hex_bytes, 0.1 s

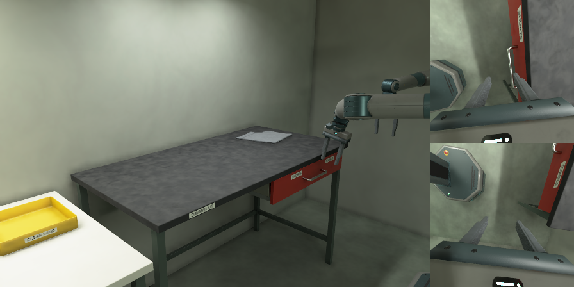R 938 470 1855, 0 100 0, -70 0 71, 80. L 579 560 1671, -14 98 14, -69 -20 70, 65. Base. Camera 1432, 0 27 96, 100 2 0

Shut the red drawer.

8008008008008008005FC8127467388457FE8005FF800800800
